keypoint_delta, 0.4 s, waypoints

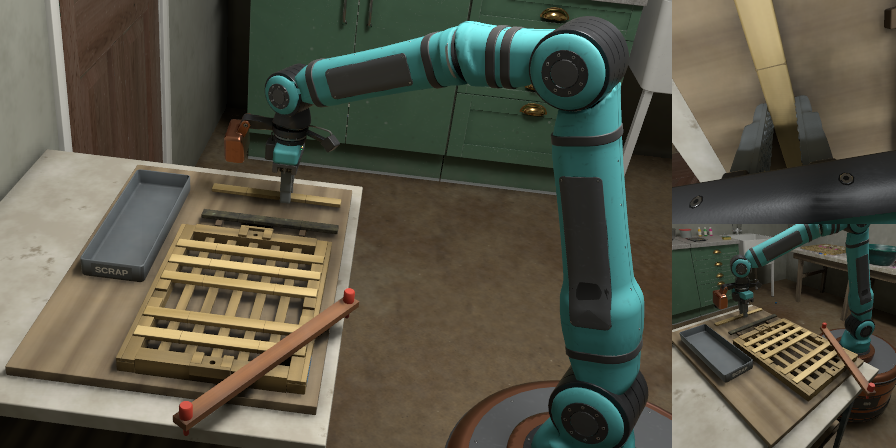R -31 833 1462, 0 100 0, -11 0 -99, 21. Camera 1621, 4 52 85, 100 -8 0

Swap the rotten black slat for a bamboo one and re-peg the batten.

R495443454497500480502500521
